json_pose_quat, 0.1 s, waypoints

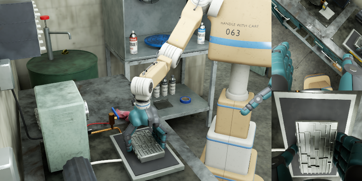R 658 -298 63, -2 2 -100, -71 70 3, 112, tips 0 -71 180, 43 66 184, 14 66 184, -14 66 184, -43 66 184. L 594 176 248, 53 -21 -82, -6 -98 21, 156, tips 0 97 180, 43 -93 183, 14 -93 183, -14 -93 183, -43 -93 183. Camera 1656 127 837, -82 -38 -44, -41 91 -2
{"right": {"position": [0.658, -0.298, 0.063], "rotation": [0.003, 0.386, -0.923, -0.013], "gripper": 0.112, "thumb": [0.000, -0.071, 0.180], "index": [0.043, 0.066, 0.184], "middle": [0.014, 0.066, 0.184], "ring": [-0.014, 0.066, 0.184], "little": [-0.043, 0.066, 0.184]}, "left": {"position": [0.594, 0.176, 0.248], "rotation": [0.109, 0.954, 0.000, 0.279], "gripper": 0.156, "thumb": [0.000, 0.097, 0.180], "index": [0.043, -0.093, 0.183], "middle": [0.014, -0.093, 0.183], "ring": [-0.014, -0.093, 0.183], "little": [-0.043, -0.093, 0.183]}}

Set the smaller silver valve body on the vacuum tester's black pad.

{"right": {"position": [0.658, -0.298, 0.067], "rotation": [0.006, 0.385, -0.923, -0.010], "gripper": 0.097, "thumb": [0.000, -0.037, 0.179], "index": [0.043, 0.051, 0.184], "middle": [0.014, 0.051, 0.184], "ring": [-0.014, 0.052, 0.184], "little": [-0.043, 0.052, 0.184]}, "left": {"position": [0.595, 0.176, 0.249]}}
